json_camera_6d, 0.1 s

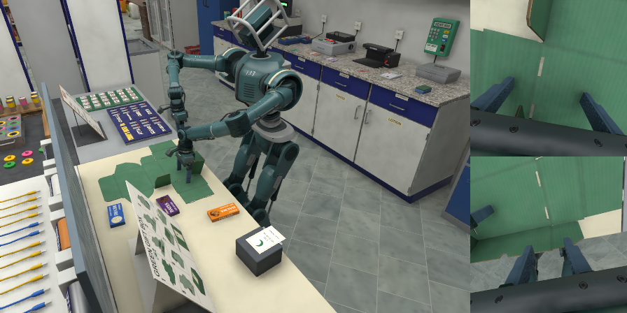R -275 -120 1650, 5 88 47, -48 -39 79, 48. L -243 83 1526, -13 87 47, -48 -47 74, 108. Base. Camera 906, -1 -84 -54
{"right": {"position": [-0.275, -0.120, 1.650], "rotation": [-0.878, 0.264, -0.399, -0.476, -0.392, 0.787], "gripper": 0.048}, "left": {"position": [-0.243, 0.083, 1.526], "rotation": [-0.868, 0.127, -0.481, -0.480, -0.468, 0.742], "gripper": 0.108}, "base": [0.000, 0.000, 0.000]}

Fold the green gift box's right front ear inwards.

{"right": {"position": [-0.249, -0.127, 1.680], "rotation": [-0.878, 0.269, -0.396, -0.472, -0.345, 0.811], "gripper": 0.012}, "left": {"position": [-0.244, 0.095, 1.533], "rotation": [-0.868, 0.124, -0.481, -0.479, -0.462, 0.746], "gripper": 0.108}, "base": [0.000, 0.000, 0.000]}
